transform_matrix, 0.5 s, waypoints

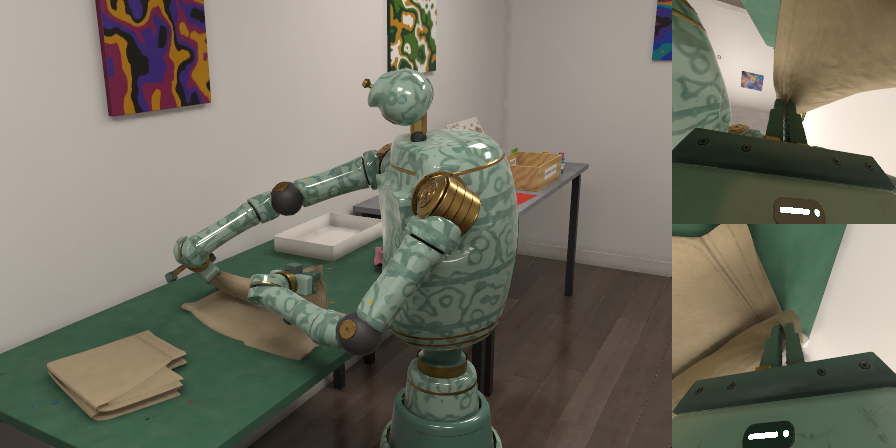R 600 -386 91, -10 -78 -61, 67 -51 54, 7. L 307 -126 161, -61 -78 -14, 79 -62 0, 4. Base. Camera 443 1526 764, -11 -96 -27, -99 13 -3
right matrix: 0.735 0.670 -0.104 0.600 0.355 -0.511 -0.783 -0.386 -0.578 0.539 -0.613 0.091; gripper: 0.007
left matrix: 0.088 0.788 -0.609 0.307 0.115 -0.616 -0.780 -0.126 -0.989 -0.002 -0.145 0.161; gripper: 0.004
base: 0.000 0.000 0.000

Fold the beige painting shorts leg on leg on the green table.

right matrix: 0.752 0.659 -0.023 0.612 0.411 -0.497 -0.764 -0.370 -0.515 0.565 -0.644 0.075; gripper: 0.008
left matrix: 0.153 0.784 -0.602 0.329 0.194 -0.621 -0.759 -0.091 -0.969 -0.001 -0.247 0.119; gripper: 0.000
